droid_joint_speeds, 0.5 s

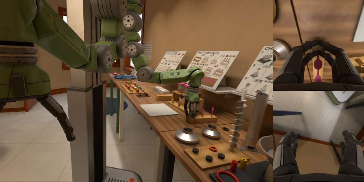R joints 92 -17 79 55 112 158 -25, 67 -603 238, 0 0 -100, 71 70 0, 126, tips 18 -74 147, 18 74 147, -18 74 147, -18 -74 147. L joints -10 9 8 84 135 127 79, 493 121 55, 0 0 -100, -40 92 0, 0, tips 18 6 147, 18 -8 147, -18 -10 147, -18 10 147. Torso joints 790. Base. Camera 317 -829 415, -17 95 -24, 98 19 5

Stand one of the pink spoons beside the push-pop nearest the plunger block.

[0.00, 0.00, 0.00, 0.00, 0.00, 0.00, 0.00, 0.00, 0.000, 0.000, 0.000, 0.000, 0.000, 0.000, 0.000, 0.000, 0.000, 0.000, 0.000, 0.000, 0.00, -0.02, 0.07, 0.04, -0.10, 0.15, -0.10, 1.00, 0.000, -0.004, -0.001, 0.000, 0.006, -0.003, 0.000, 0.006, -0.004, 0.000, -0.006, -0.004, 0.000, 0.000, 0.000, 0.000]
